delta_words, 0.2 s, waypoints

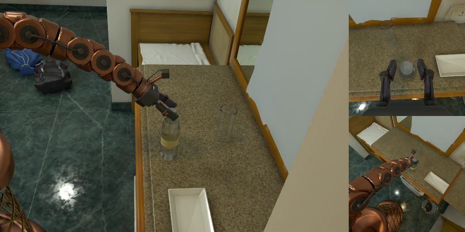R 43 672 872, 76 64 6, 8 0 -100, 52. Camera 889, 4 62 78, 100 -7 0

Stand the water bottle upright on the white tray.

R down 1 tipaway 0 close 44
